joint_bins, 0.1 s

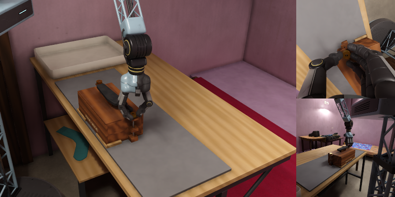R joints -44 71 -42 110 80 40 113, 617 96 151, -5 -1 -100, -96 -26 5, 21, tips 0 -20 175, 30 13 176, 0 24 179, -30 13 176. Torso joints 790. Camera 889 -1025 891, -16 85 -51, 98 20 2

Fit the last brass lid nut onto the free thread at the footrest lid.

128 128 128 128 128 128 128 38 128 124 129 128 128 128 128 136 130 128 128 128 128
